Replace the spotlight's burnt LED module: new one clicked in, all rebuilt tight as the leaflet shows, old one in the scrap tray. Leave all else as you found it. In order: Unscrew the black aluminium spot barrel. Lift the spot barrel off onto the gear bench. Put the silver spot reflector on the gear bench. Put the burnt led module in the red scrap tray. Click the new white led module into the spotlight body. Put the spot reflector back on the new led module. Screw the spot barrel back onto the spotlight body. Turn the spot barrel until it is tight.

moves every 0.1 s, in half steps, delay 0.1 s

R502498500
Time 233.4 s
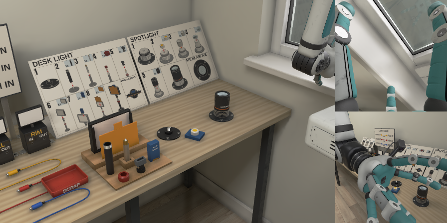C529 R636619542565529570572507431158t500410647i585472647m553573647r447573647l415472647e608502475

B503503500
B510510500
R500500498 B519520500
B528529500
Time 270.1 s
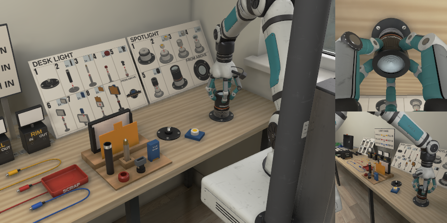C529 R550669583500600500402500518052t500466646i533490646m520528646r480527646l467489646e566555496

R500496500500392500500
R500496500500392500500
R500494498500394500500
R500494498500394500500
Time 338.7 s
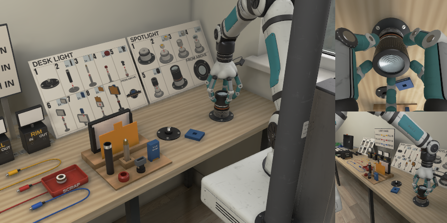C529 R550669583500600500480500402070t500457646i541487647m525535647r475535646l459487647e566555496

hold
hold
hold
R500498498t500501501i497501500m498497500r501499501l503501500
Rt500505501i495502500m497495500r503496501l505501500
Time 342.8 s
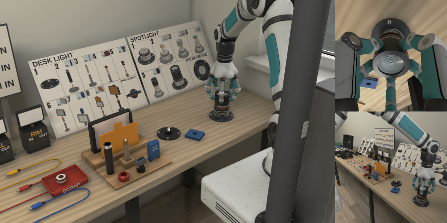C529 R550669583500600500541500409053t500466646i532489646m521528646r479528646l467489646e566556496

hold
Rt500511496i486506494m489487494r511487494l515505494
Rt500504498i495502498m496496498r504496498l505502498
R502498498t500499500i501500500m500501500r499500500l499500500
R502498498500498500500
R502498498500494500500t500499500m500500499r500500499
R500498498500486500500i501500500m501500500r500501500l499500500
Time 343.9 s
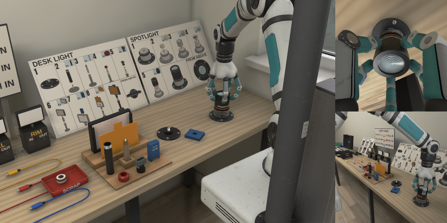C529 R549669583500600500570500429063t500461646i537488646m524532646r477531646l463488646e566556496

R502498498500396502500
R502496498500396502500
R502498500500396500500
R500498500500396500500
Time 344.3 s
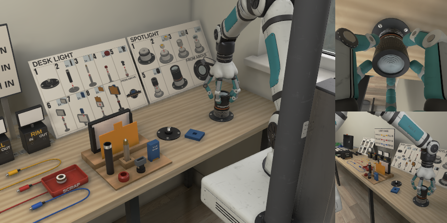C529 R550669583500600500600500499069t500458646i541487646m526535646r475534646l459486646e566555496

R500498498500396500500
R502498498500396502500
R502498498500396502500t500499500
R502498500500398500500
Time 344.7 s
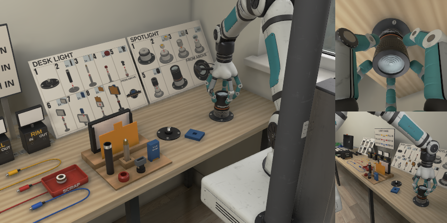C529 R549669583500600500571500570070t500458646i541487646m526535646r475534646l459486646e566555496

R500498500500396500500
R500498500500396500500
R502498498500396500500
R502498498500396500500
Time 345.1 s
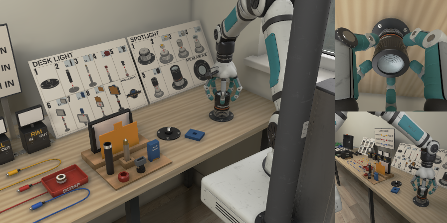C529 R550669583500600500501500600070t500457646i541487646m526535646r475534646l459486646e566556496

R500498498500396500500
R500498500500396500500
R502498498500398500500
R502498498500398500500
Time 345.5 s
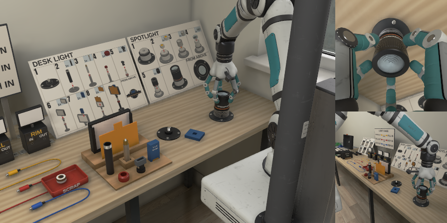C529 R549669583500600500430500571070t500457646i541487646m526535646r475534646l459486646e566556496

R502498498500396500500
R500498500500396500500
R500498500500396500500
R502498498500396502500
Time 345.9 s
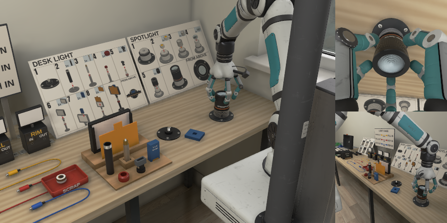C529 R550669583500600500400500502070t500457646i541487646m526535646r475534646l459486646e566556496

R502498498500396502500
R502498498500396500500
R500498500500396500500
R500498498500398500500
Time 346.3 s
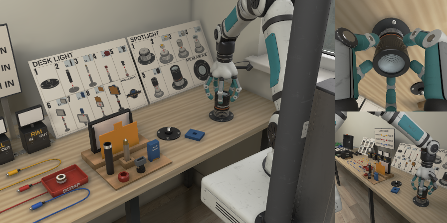C529 R550669583500600500428500430070t500457646i541487646m526535646r475534646l459486646e566555496

R502498498500398500500
R502498498500424500500
R502498500500464500500
hold
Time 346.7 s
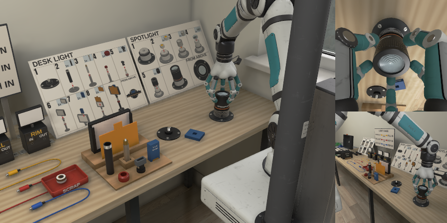C529 R549669583500600500490500400070t500457646i541487646m526535646r475534646l459486646e566556496

hold
hold
Rt500503500i497501500m498497500r502498500l503501500
Rt500507500i494502500m496495500r504495500l506502500
R502500498500502500500t500509500i491503500m494492500r506493500l509503500
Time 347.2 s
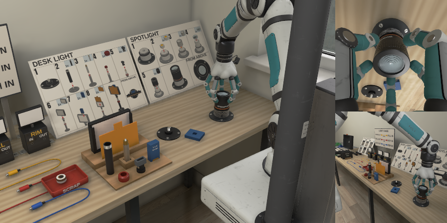C529 R550669583500600500494500400069t500457646i540487646m525534646r475534646l460487646e566556496

R502498498500506500500t500504500i496501500m497496500r503497500l504502500
R500498498500520500500t500504500i496501500m497496500r503497500l504502500
R500498498500540500500t500508497i489504496m493491496r506491496l511503496
R502498498502570500500t500516493i478508490m486481490r513481490l522507490
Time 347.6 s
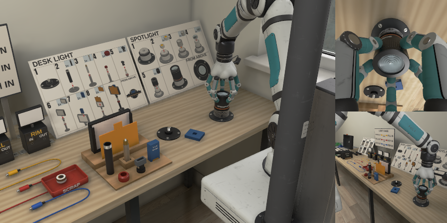C529 R550669583500600500487500401057t500464647i535489647m522529647r479530647l466489647e566556496

R502498498502594500500t500520491i472510486m482477486r516476486l527508486
R500498498500604500500t500518492i475509488m484479488r515479488l525507488
R500496500500606500500m485480488r514480489
R500496500500608500500t500517493i476508489m486480489l523507489
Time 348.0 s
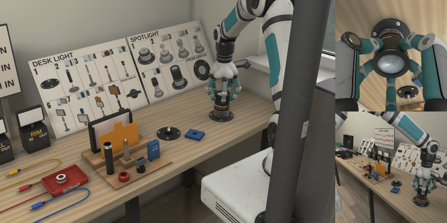C529 R550669583500600500431500428052t500466646i533489646m520528646r480528645l468489646e566556496

R500496500500608500500i477508489r514481490
R502496500500606500500
R502496498502606500500
R500496498502606500500
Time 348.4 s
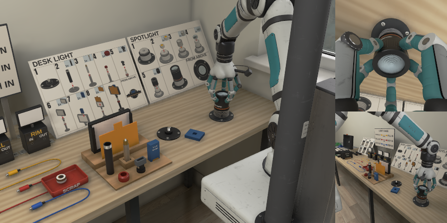C529 R550669583500600499400500500053t500466646i533489646m520528646r480528646l468489646e566556496

R500496500500606500500t500516493m486481489r513481490l522506490
R500496500500606500500
R500496500500606500500
R502496500500608500500
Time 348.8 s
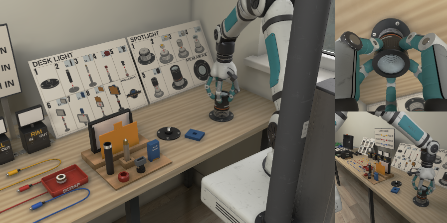C529 R550669583500600500430500572053t500466646i533489646m520528646r480528646l468489646e566556496

R502496500500608500500
R500496498500606500500
R500496498500606500500
R502496498500606500500t500517493m487480489r514481490l523507489
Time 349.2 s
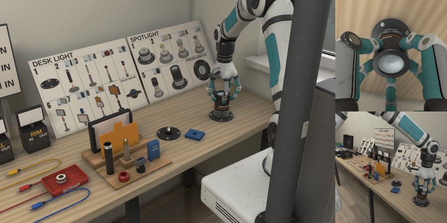C529 R550669583500600500504500600053t500466646i533489646m520528646r480527646l467489646e566556496

R502496500500606498500
R500496500500606498500
R500496498500606500500
R500496498500606500500
